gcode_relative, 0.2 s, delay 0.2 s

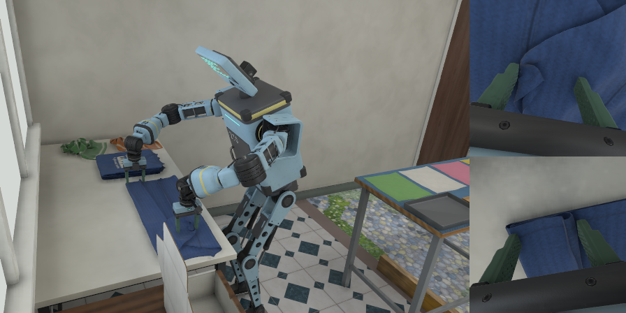R 567 -247 829, 0 0 -100, -100 0 0, 70. L 447 257 835, 0 -1 -100, 100 1 0, 70. Base. Camera 860 1542 1769, -40 -82 -40, -91 41 6

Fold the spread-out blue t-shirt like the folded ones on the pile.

T1 G91 G1 X-8.4 Y0.2 Z0.0
T2 G91 G1 X-7.8 Y-0.5 Z-0.9
